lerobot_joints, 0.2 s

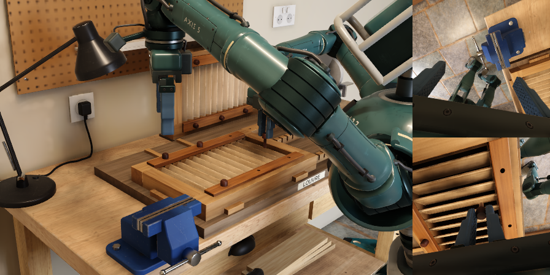R joints 128 50 -111 122 -65 86 1, 360 -191 153, 0 -1 -100, -91 42 0, 16. L joints 152 46 -125 81 127 -109 59, 420 318 347, 0 0 -100, 50 -87 0, 110. Torso joints 352. Base. Camera 62 1058 621, 33 -87 -36, -93 -36 2
{"right_j1.pos": 128.2, "right_j2.pos": 50.3, "right_j3.pos": -111.0, "right_j4.pos": 121.6, "right_j5.pos": -65.2, "right_j6.pos": 86.4, "right_j7.pos": 0.9, "right_grip.pos": 15, "left_j1.pos": 151.7, "left_j2.pos": 45.6, "left_j3.pos": -124.9, "left_j4.pos": 81.3, "left_j5.pos": 127.1, "left_j6.pos": -109.5, "left_j7.pos": 59.0, "left_grip.pos": 100, "t1.pos": 351.9, "forward.pos": 0.0, "left.pos": 0.0, "turn_left.pos": 0.0}

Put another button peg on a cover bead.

{"right_j1.pos": 126.9, "right_j2.pos": 41.2, "right_j3.pos": -108.7, "right_j4.pos": 120.7, "right_j5.pos": -63.0, "right_j6.pos": 82.6, "right_j7.pos": 8.1, "right_grip.pos": 0, "left_j1.pos": 151.7, "left_j2.pos": 45.7, "left_j3.pos": -124.9, "left_j4.pos": 81.4, "left_j5.pos": 127.1, "left_j6.pos": -109.4, "left_j7.pos": 59.0, "left_grip.pos": 100, "t1.pos": 352.7, "forward.pos": 0.1, "left.pos": 0.1, "turn_left.pos": 0.0}
